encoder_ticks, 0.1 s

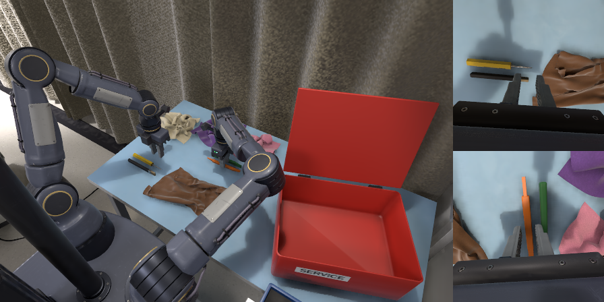R joints 8 72 54 70 -71 81 -41, 566 -33 24, 0 0 -100, 100 6 0, 22. L joints -9 25 2 110 -27 52 29, 421 168 94, 0 1 -100, 1 -100 -1, 24. Torso joints 514. Base. Camera -66 -451 868, 59 38 -72, 54 -84 0
2134,2864,2657,2844,1242,2967,1585,22,1940,2334,2067,3298,1745,2641,2383,24,514,0,0,2048

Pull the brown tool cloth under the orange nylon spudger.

2137,2846,2663,2855,1252,2970,1597,24,1938,2336,2068,3298,1747,2638,2386,24,514,0,0,2048
